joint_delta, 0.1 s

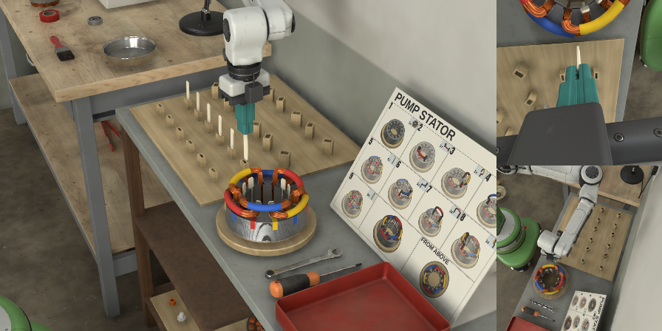R joints -7 87 102 110 -82 -80 -14, 598 -296 199, 0 0 -100, -100 -1 0, 2. Torso joints 535. Base. Camera -132 -1470 1007, 44 71 -55, 84 -54 -1

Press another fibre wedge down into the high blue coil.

R605487483449498487401498 B500500500
